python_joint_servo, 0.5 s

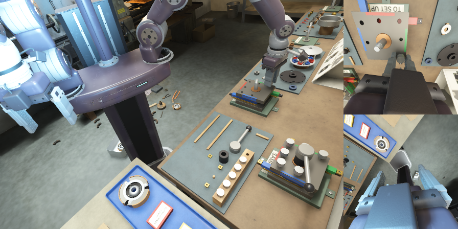R joints 4 -11 18 116 0 56 16, 330 -207 330, 0 0 -100, -34 -94 0, 94. L joints 55 43 21 77 0 39 137, 323 567 103, -1 -1 -100, -20 98 0, 27. Torso joints 793. Base. Camera 790 -48 613, -71 23 -67, 45 88 -16
right.servo_j([0.073, -0.190, 0.322, 2.030, 0.001, 0.980, 0.273])
right.gripper.move(0.094)
left.servo_j([0.962, 0.755, 0.372, 1.349, -0.004, 0.673, 2.388])
left.gripper.move(0.027)
torso.move(0.793)
base.move(0.000, 0.000, 0.000)

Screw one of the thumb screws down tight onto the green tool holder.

right.servo_j([0.074, -0.190, 0.322, 2.029, 0.001, 0.980, 0.272])
left.servo_j([0.964, 0.757, 0.373, 1.343, 0.002, 0.678, 2.921])
left.gripper.move(0.000)
